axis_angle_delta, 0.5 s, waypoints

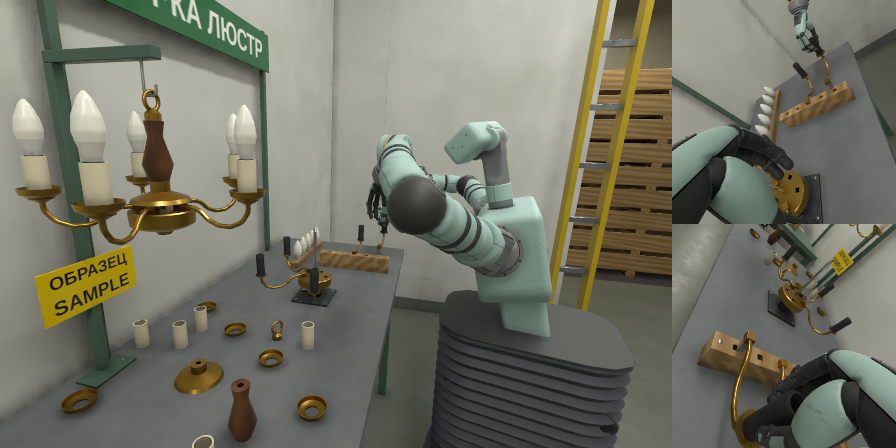R 518 -322 164, 0 0 -100, 35 94 0, 17, tips 13 23 104, 20 53 105, 5 53 106. L 378 164 302, 0 0 -100, -71 70 0, 46, tips 13 -10 105, 20 -69 105, 5 -69 105. Base. Camera 80 1013 498, 44 -87 -24, -89 -45 2

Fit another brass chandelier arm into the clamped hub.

right position: 0.4 1.4 0.5; rotation: 0.45 0.21 -0.87 1.1; gripper: 0.2; thumb: 0.1 1.7 -0.5; index: -0.2 -0.9 -0.3; middle: 0.0 -0.9 -0.4
left position: 0.0 0.0 0.0; gripper: 4.6; thumb: 0.0 0.0 0.0; index: 0.0 0.0 0.0; middle: 0.0 0.1 0.0
base: 0.0 0.0 0.0
